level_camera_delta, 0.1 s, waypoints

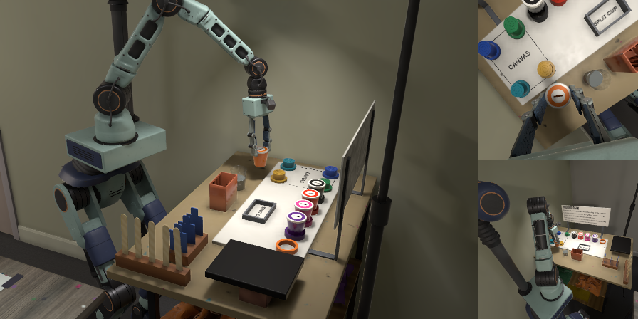R 88 654 1553, 9 99 -9, -70 0 -71, 54. Base. Camera 775, 1 41 91, 100 -2 0

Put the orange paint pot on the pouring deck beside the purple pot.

R505473466500509500492 B500500500
